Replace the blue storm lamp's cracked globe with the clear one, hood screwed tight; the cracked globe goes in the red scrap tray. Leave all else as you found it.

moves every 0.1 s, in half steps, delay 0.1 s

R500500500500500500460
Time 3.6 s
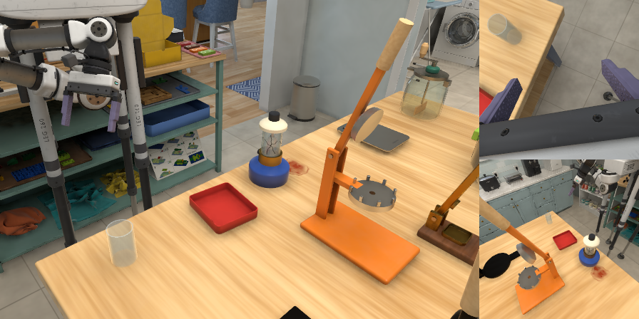C532 R413614457489584447402500520110e331577474

R509500504501500498460
R525498508504502495460
R550496515508504492460
R576492521510504487467
R596490530513504484500
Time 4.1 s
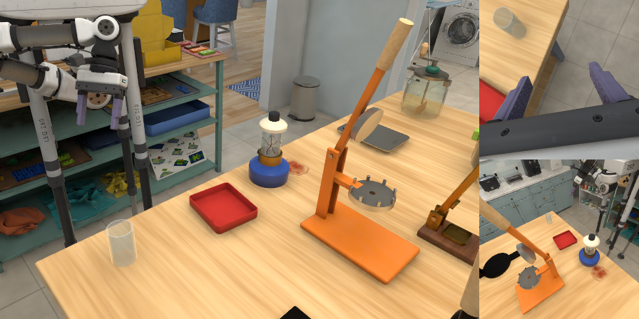C532 R418614459491586450402502521079e335574472

R605490534514506482500e592476448
R610490534514506482500e604498434
R610490532517506481500e610516430
R610488534517506481500e606512445
R610488534517506481500e607518452
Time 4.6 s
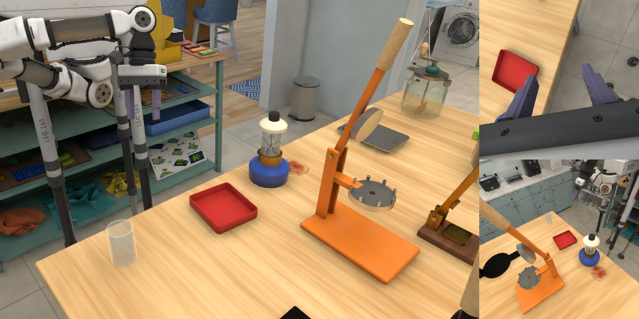C532 R448611467504593463405515528060e360569459

R610488534516506483500e601512467
R610490534516506483500e604520470
R610488534516506483500e602522476
R610488534517506481500e593518485
R608488533518506484500e585504499
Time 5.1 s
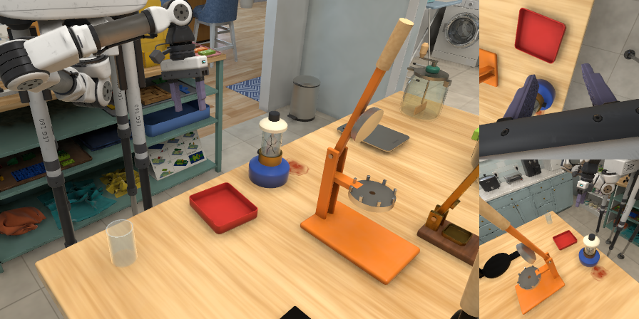C532 R474608475515596475409523536060e387573450

R608488533517508486500e587506505
R608490533517508490500e603524503
R608494533517506496500e610526512
R606500532515506506500e614510529
R601502534513506514500e615498547
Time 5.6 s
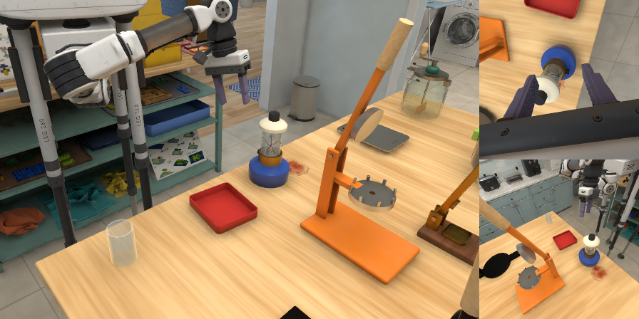C532 R502606484522597488414525545060e413577450

R597504533513506521500e616498558
R591506530511506524500e614504568
R575506523508506521500
R551506517507504514500
R527502507503502508500
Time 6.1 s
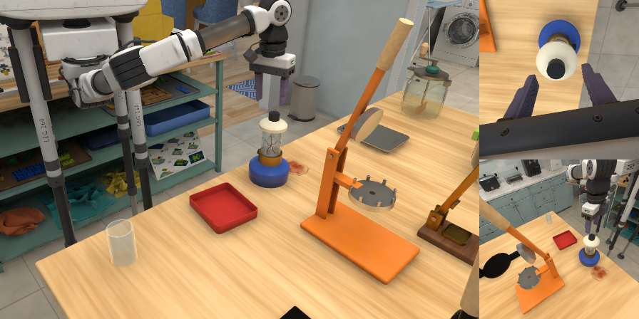C532 R527608492502600499415502553060e443577465

R511500500501500503500
hold
hold
R500502500500500500486
R500512500
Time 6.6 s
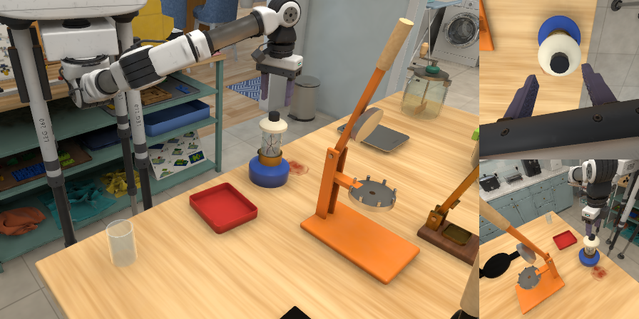C532 R530608493500600500415500553060e447578469

R500526500
R498540499
R498546499
R500542500
R500534500498500499500
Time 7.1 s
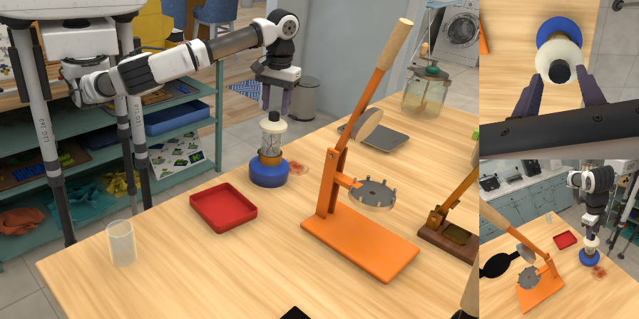C532 R530617493500600500415500553046e447581467

R500520500
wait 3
R500500500500500500460
R500500500500500500460
R500500500500500500460
hold
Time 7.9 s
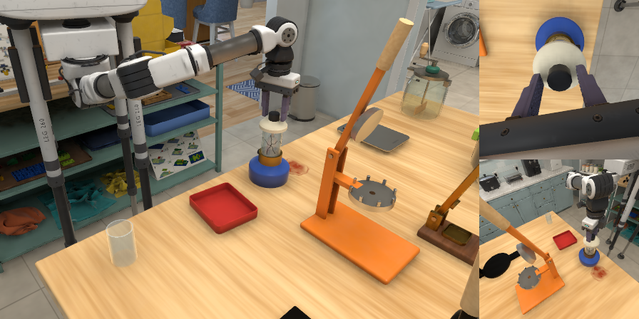C532 R530620493500600499415501553046e446583465

R500500500500500500460
R501500498500500500469
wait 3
R501504498
R501504498500484500500
R501506498500456500500
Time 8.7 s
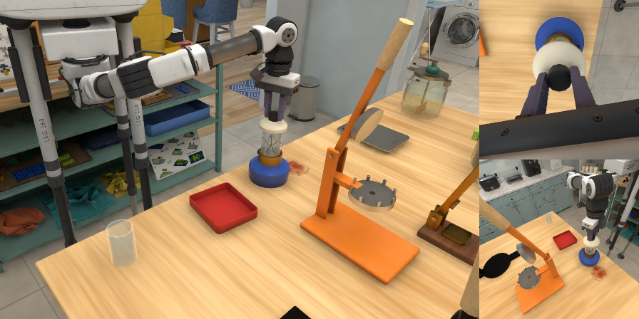C532 R529620493500600499415501553030e446583465

R501506498500426500500
R501506498500402500500
R501506498498388499500
R501506498499384497500
R499506497499384497500
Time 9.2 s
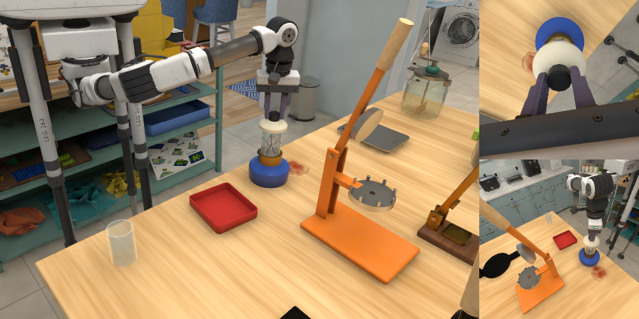C532 R530620493500600500401500489030e447586465

R498506499499384497500e505524493
R500506500499386497500e502512496
R500506500500386500500e496498498
R499506497500384500500
R499506497500384500500
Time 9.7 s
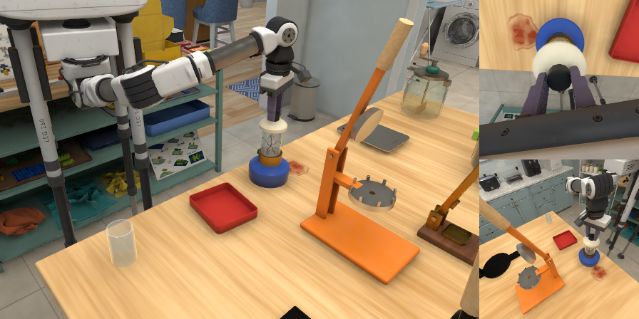C532 R530620493500600500458500409030e448588465

R499506497500384500500
R499506497498384499500e494492499
R499506497499384497500
R497506497499386497500
R497506497498386499500
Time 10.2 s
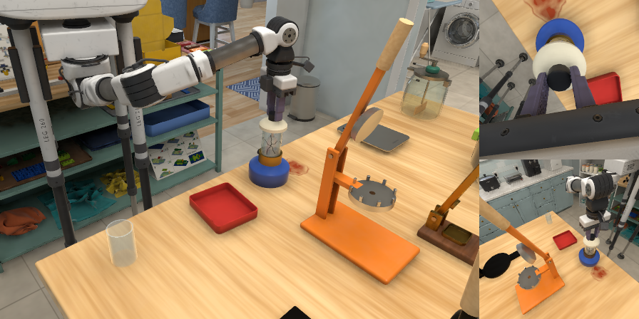C532 R530620493500600501556501417030e448588465

R499506497498384499500e498496499
R499506497496384498500
R500506496496384498500
R500506496499384497500
R502506496499384497500e496498498
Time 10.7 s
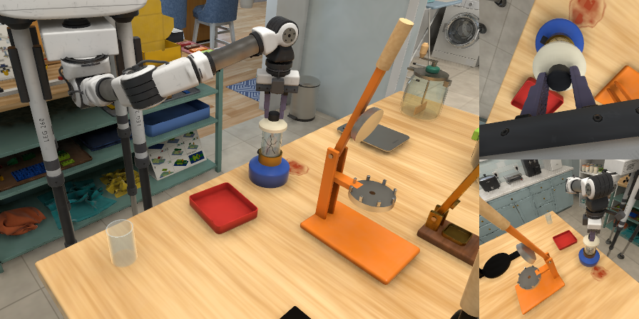C532 R529620493499600500600501505030e449589465

R501504498499386497500e492488499
R502504496499386497500
R502502496499384497500
R501502498499384497500
R501500498499394497500
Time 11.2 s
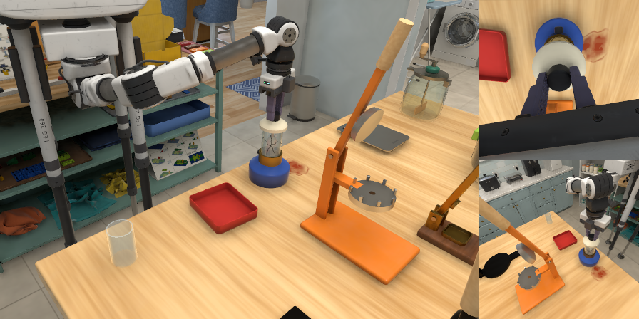C532 R529620493499600500548500588030e449589465

R501500498499408497500
R501500498500436500500
R501500498500468500500
hold
hold
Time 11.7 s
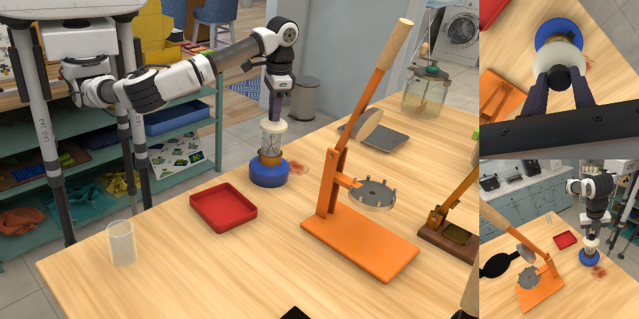C532 R530620493499600500483500598030e450591464

R501500498500500500512
hold
hold
hold
R500498500500506500500
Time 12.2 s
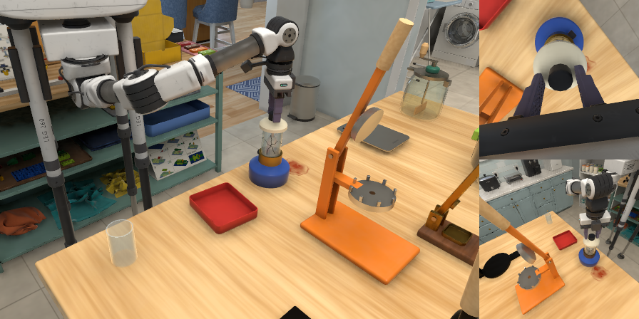C532 R530620493500600500482500598042e450591464

R499498502500530500500
R499500502500558500500
R500502500500586500500
R500500500500602500500
R500500500502610501500
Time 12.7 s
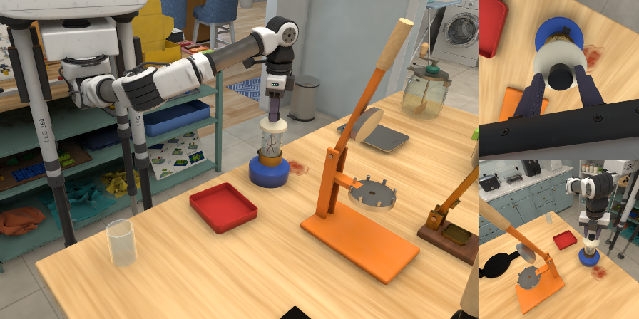C532 R530620493500600499529501596042e449590464

R500500500502612501500
R500500500502614501500
R499500502502612501500
R500500500502612501500
R500498500502612501500
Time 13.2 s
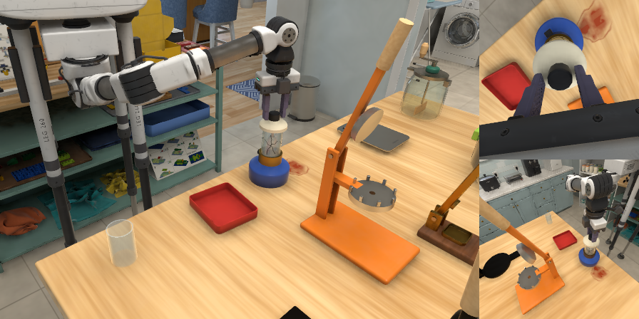C532 R529620493500600500593500537042e447586465

R500500500501614503500
R500500500499614502500
R500500500500612500500
R500500500502612501500
R500500500502612501500
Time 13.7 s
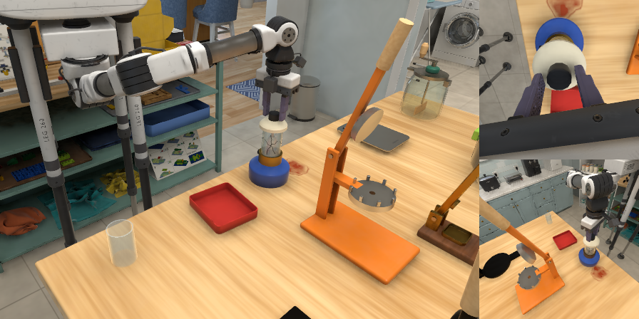C532 R529620493500600500574500433042e446581466

R502500501502612501500
R500500500500612500500e497494501
R500500500500612500500
R500500500501612503500e499498502
R500498500502614501500e503504499
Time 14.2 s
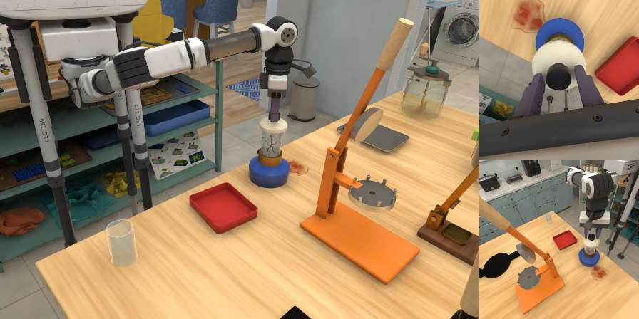C532 R530620493501600500483500401042e444578467

R500500500502614501500
R500502500502612501500e499496502
R500500500501612503500e503504499
R500500500501612503500
R500500500499612502500e502502501
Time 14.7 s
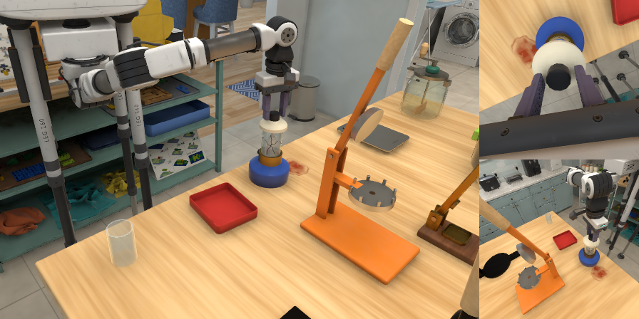C532 R529620493500600500412501453042e444578467

R500500500500612500500e500502500
R500500500502612501500
R500500500502610501500
R500500500500598500500
R500500500500578500500e498488506
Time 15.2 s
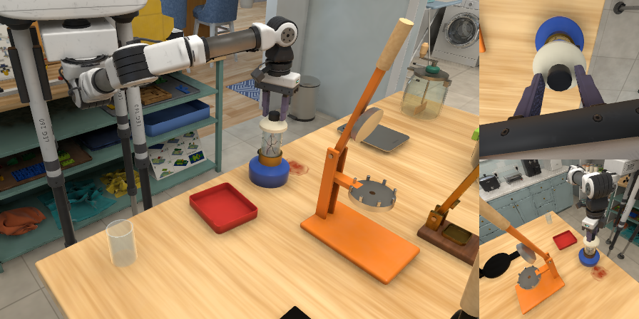C532 R530620493501600500418501557042e444576467

R500500500502546501500
hold
hold
hold
R500500500500500500460
R500500500500500500460
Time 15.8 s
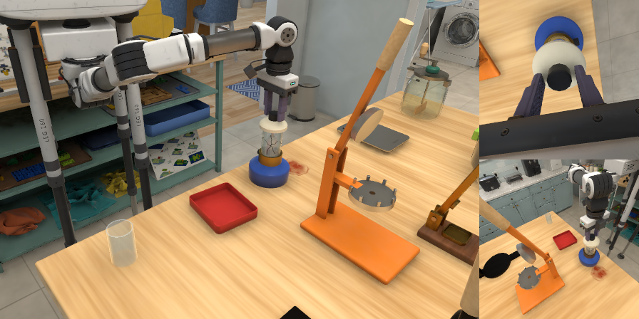C532 R530620493500600500436500577042e443575468

R500500500500500500460
R500500500500500500465
hold
hold
R500500500498484499500
R500500500498456499500
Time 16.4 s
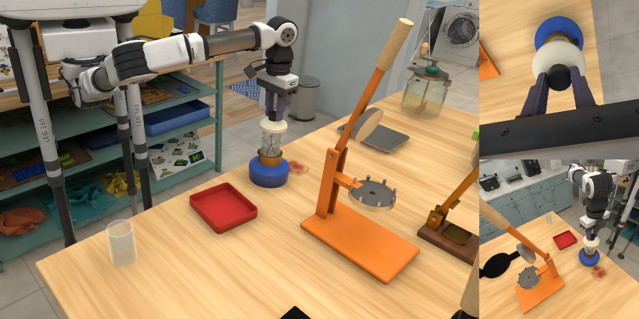C532 R529620493500600500437500577030e443575468

R500502500498428499500
R500502500498406499500
R500502500498394499500
R500502500499388497500
R500502500499388497500
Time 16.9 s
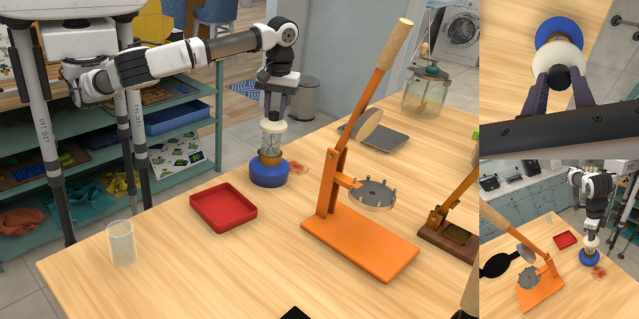C532 R530620493500600500403500522030e445578467

R500502500499388497500
R500502500500388496500
R500502500500388496500
R498502499500388496500
R500504500501388498500
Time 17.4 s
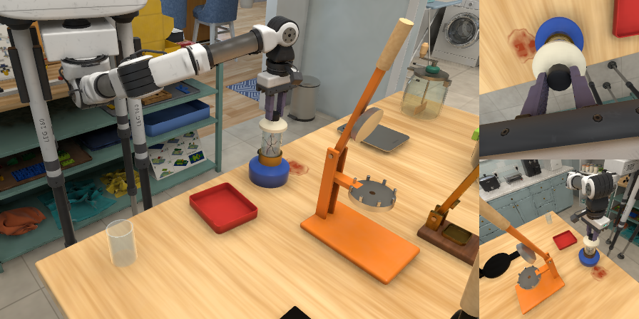C532 R530620493499600500422499437030e447583466

R500504500501390498500
R499504497501390498500
R499502497501388498500
R499502497501388498500
R498504499500388500500
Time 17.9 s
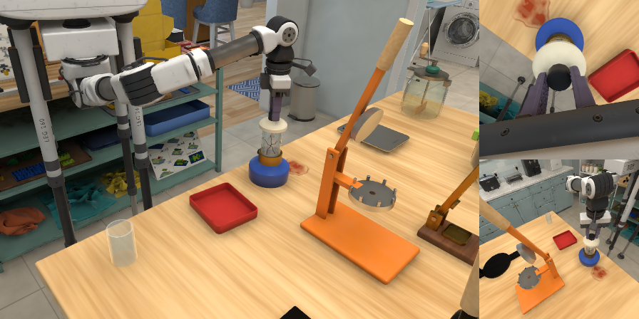C532 R530620493500600500521500402030e448587465

R499502497500388500500e498498499
R499502497500388500500
R499502497499390497500
R499502497499390497500
R501504498498388499500e497494501
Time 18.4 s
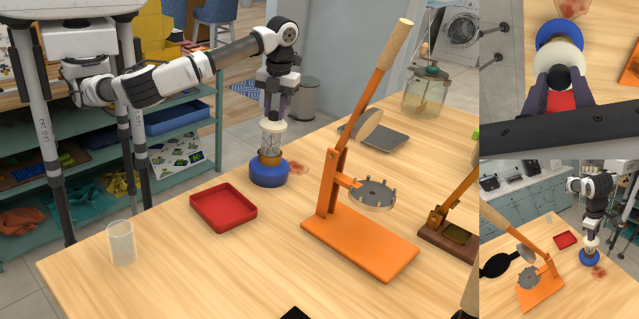C532 R529620493500600500594501465030e449589465

R501504498498388499500
R499502497499388497500
R499502497499388497500
R499502497499388497500e494494498
R501502498499390497500e490484498
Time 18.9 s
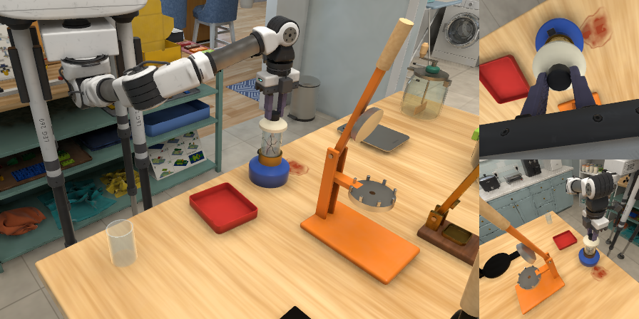C532 R529620493499600500580501560030e449589465

R501502498499390497500
R501500498501396498500
R501500498501410498500
R499498497501438498500
hold
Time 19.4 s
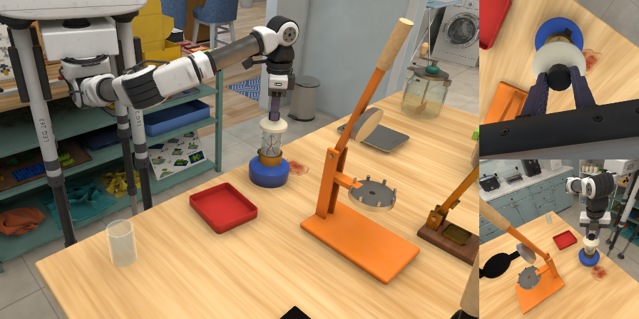C532 R530620493499600499500501600030e449589465

R501498498500492500500
hold
hold
hold
R498498499501502498512
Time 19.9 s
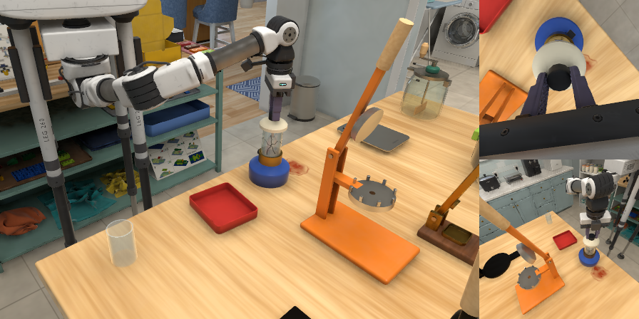C532 R530620493499600500486500599030e449589465

hold
hold
hold
R500500500
hold
R502502501500514500500
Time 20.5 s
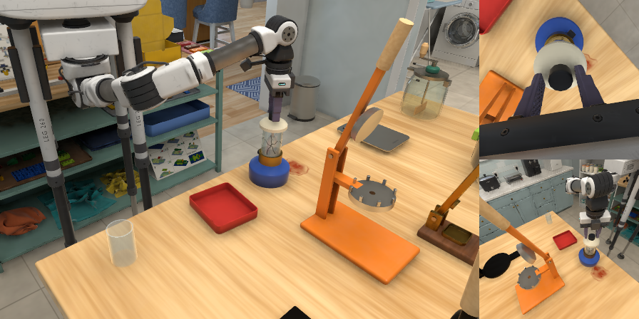C532 R529619493500600500487500599042e449589464

R500500500500542500500
R500500500499572502500
R500500500501596503500
R502500501502608501500
R500500500502612501500
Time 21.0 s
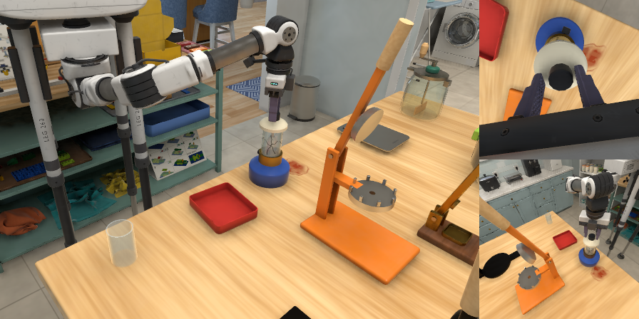C532 R529619493499600499533501594042e448587465

R500500500500612500500
R500500500500612500500
R499500502502612501500
R500500500502612501500
R500500500502612501500
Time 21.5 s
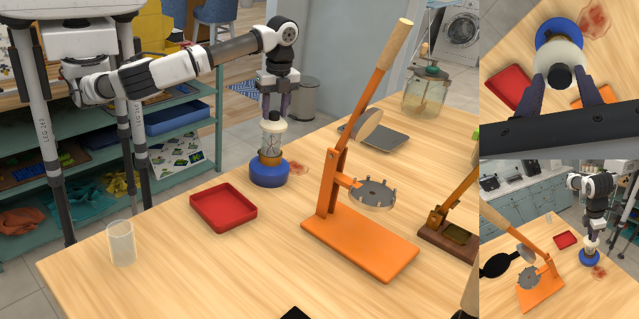C532 R529620493500600500597500523042e447583465

R500500500502612501500
R500500500502612501500
R500500500499612502500
R500500500499610502500
R502498501502610501500e497498501
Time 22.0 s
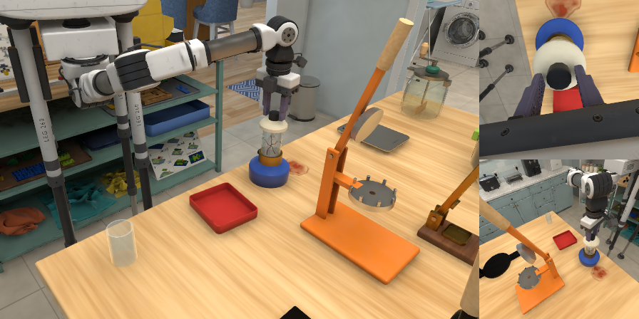C532 R529620493500600500572500430042e445579467

R500500500502612501500
R500500500502612501500e499504497
R500500500500612500500e499504497
R500500500500612500500
R500500500501612503500e500500500
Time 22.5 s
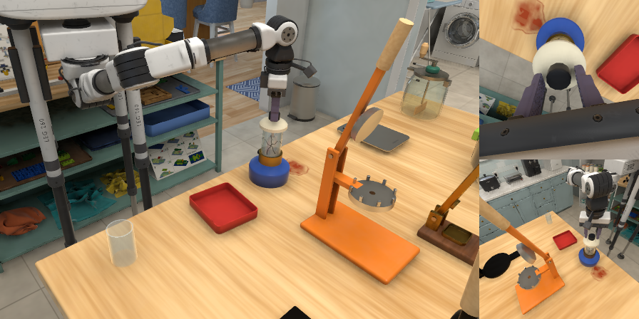C532 R530619493500600500480501402042e445578467

R500500500502612501500e503502499
R500500500502612501500
R498500499499612502500e501506498
R500498500501612503500
R502502501502612501500
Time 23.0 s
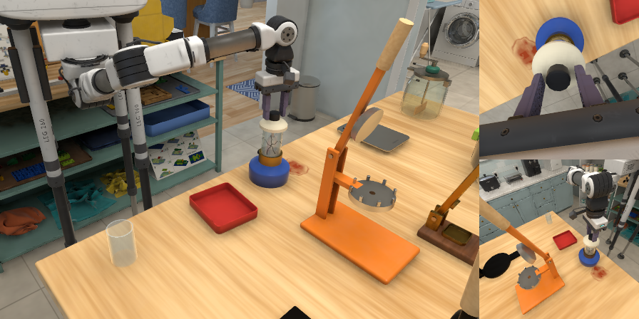C532 R529619493500600500407500464042e444578467

R500500500500612500500e500500500
R498500499500612500500
R500500500502604501500
R500500500502588501500
R501498503502560501500
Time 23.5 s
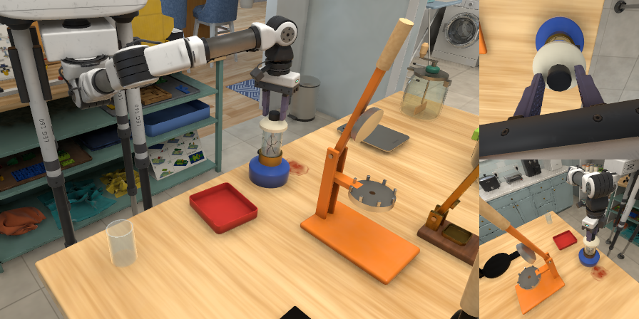C532 R529620493501600499414501551042e444576467

R500500500500530500500
hold
hold
hold
R500500500500500500460
R500500500500500500460
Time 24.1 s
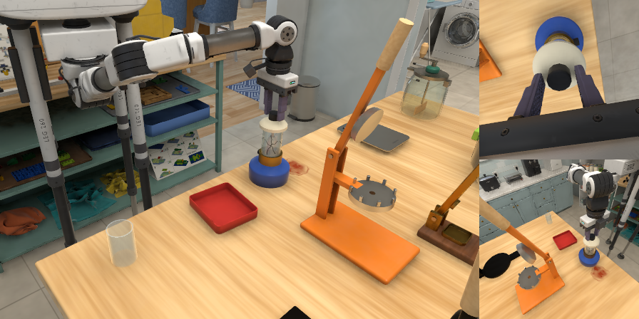C532 R529619493501600499438501578042e443575468

R500500500500500500460
R500500500500500500465
hold
hold
R500500500500484500500
R500502500500456500500
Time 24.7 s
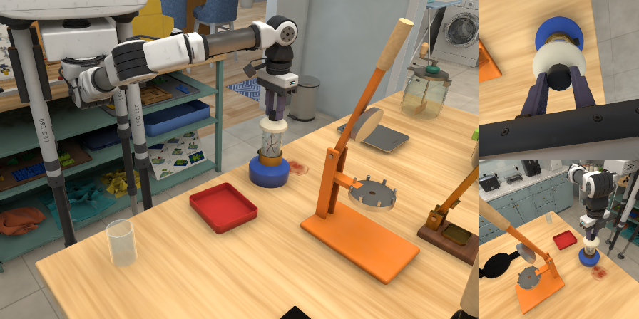C532 R529619493501600499438501578030e443575468

R500502500500426500500
R500504500500404500500e508526491
R500504500498394499500
R500504500498390499500
R500504500498388499500
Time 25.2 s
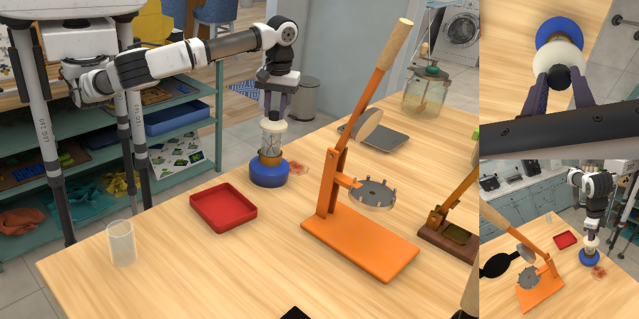C532 R530619493500600500403500523030e445579467

R500504500499386497500
R498504499499388497500
R498504499499388497500
R498504499499388497500
R500504500501388498500
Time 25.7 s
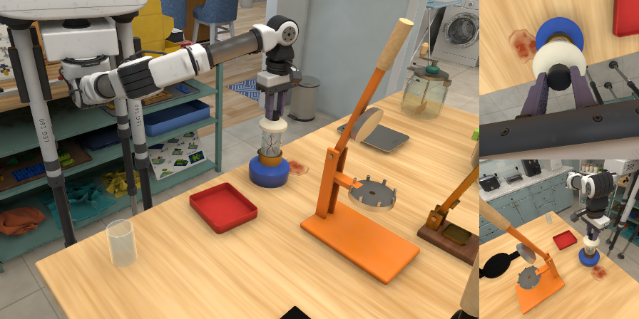C532 R530619493500600500428500430030e447584465

R498504499501388498500
R498504499501388498500
R498504499501388498500
R499504497500388500500
R499504497500388500500e500500500
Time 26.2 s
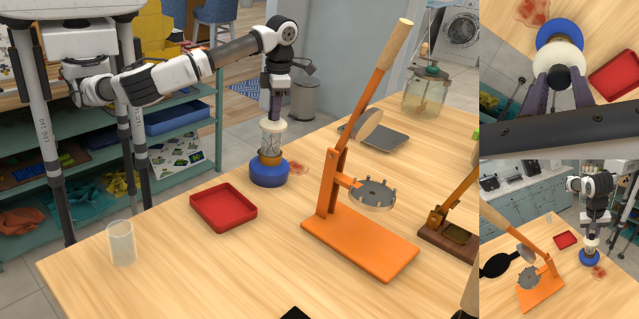C532 R530619493500600500520500402030e448587465

R499504497498388499500
R499504497498388499500
R499504497498388499500
R499504497498388499500e496494498
R499504497499388497500
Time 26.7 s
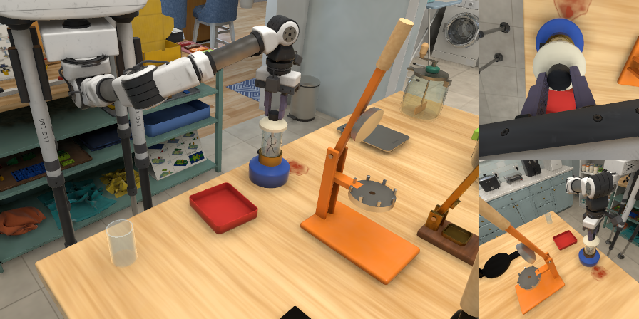C532 R530619493499600501593501465030e449589465

R500504496499388497500e495500496
R500504496499388497500
R500504496499388497500
R501504498499388497500e494490499
R501504498499388497500
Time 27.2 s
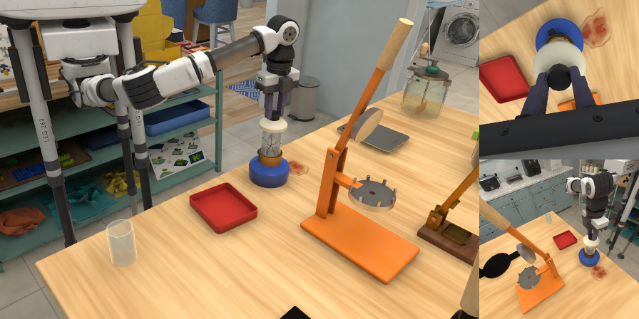C532 R529619493499600500580501560030e449589465

R500502496499388497500
R500502496499396497500
R501500498501412498500
R501500498500438500500
R501500498500470500500
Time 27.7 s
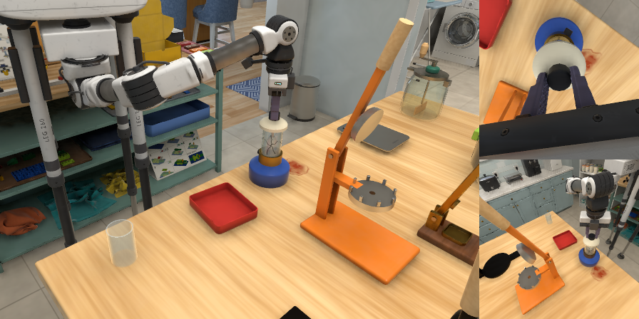C532 R529619493500600500500500600030e449589465

hold
hold
R499500497500502500512
hold
hold
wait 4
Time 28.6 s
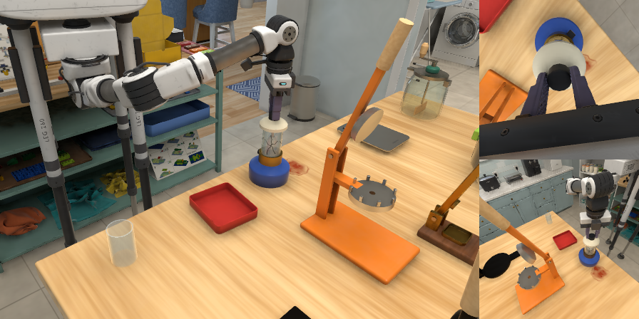C532 R529619493500600500486500599030e449590465

R500500500
R502500501500504500500
R502500501500528500500
R500500500500558500500
R497500501500586500500
